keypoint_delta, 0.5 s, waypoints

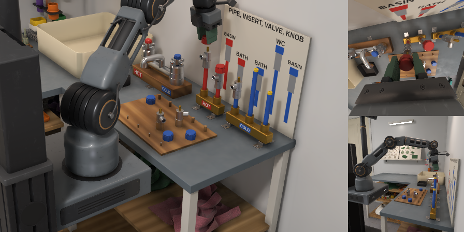R 143 642 1723, 15 98 13, 62 1 -78, 32. Base. Camera 1667, 2 48 88, 100 -5 0

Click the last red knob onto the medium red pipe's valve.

R506510502507500491493500509 B500500500
